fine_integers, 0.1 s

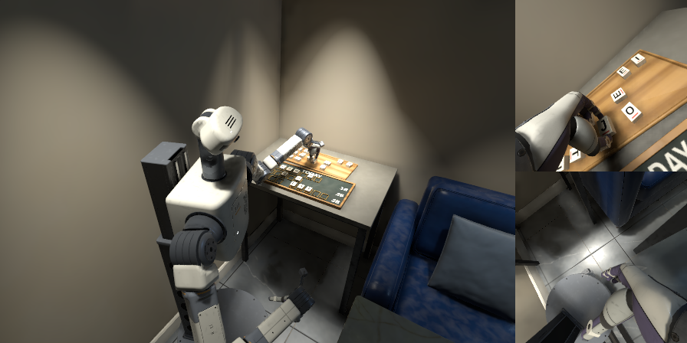R 286 -30 622, -74 26 -62, 67 25 -70, 96, tips 15 -12 123, 21 106 124, 4 106 125, -13 107 122, -28 104 102. L 328 801 811, 1 2 -100, -46 -89 -3, 19, tips 15 -23 124, 15 -68 125, 7 -44 70, -10 -40 62, -21 -40 55. Base. Camera 371 -682 1672, -21 81 -54, 97 24 -2
28557,-3022,62225,-14953,-17117,4011,9600,1494,-1203,12306,2112,10565,12424,395,10633,12532,-1255,10669,12163,-2815,10436,10223,32787,80136,81077,-30270,7378,-52,1862,1497,-2254,12408,1519,-6837,12511,664,-4396,6971,-951,-4040,6194,-2058,-3980,5532,0,0,0

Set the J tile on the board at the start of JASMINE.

28546,-3017,62231,-14954,-17121,4003,9600,1492,-1200,12307,2113,10562,12425,393,10631,12533,-1256,10666,12164,-2816,10434,10224,29897,79130,82176,-30445,7000,-9,388,1591,-3607,12121,1694,-5501,12167,664,-4396,6671,-951,-4040,5894,-2057,-3979,5332,7,-6,0
